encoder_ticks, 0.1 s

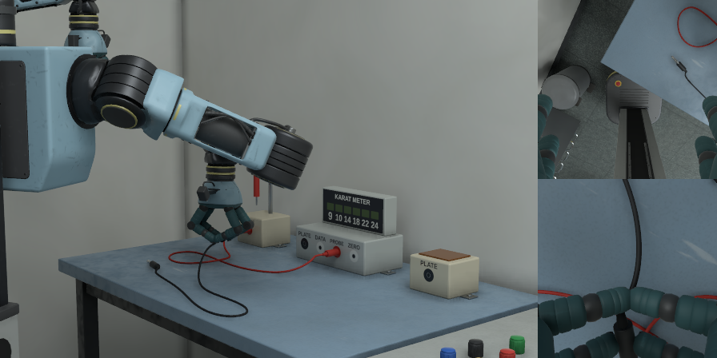R joints 49 51 -59 107 69 -97 -42, 433 -225 49, -7 0 -100, 0 100 0, 0, tips 19 -3 109, 19 8 109, -19 11 109, -19 -13 108. L joints 122 27 -92 98 -59 99 -17, 403 59 349, 0 0 -100, 1 -100 0, 112, tips 19 66 131, 19 -66 131, -19 -66 131, -19 66 131. Torso joints 745. Base. Camera -1164 -966 435, 92 36 -14, 37 -93 0
2606,2632,1374,3269,2830,950,1576,0,19,-3,109,19,8,109,-19,11,109,-19,-13,108,3441,2359,1003,3163,1371,3170,1855,112,19,66,131,19,-66,131,-19,-66,131,-19,66,131,745,0,0,2048

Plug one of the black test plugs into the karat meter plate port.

2587,2664,1416,3224,2846,963,1730,0,19,1,106,19,0,104,-19,4,104,-19,-6,104,3441,2359,1002,3162,1371,3170,1855,112,19,66,131,19,-66,131,-19,-66,131,-19,66,131,745,0,0,2048
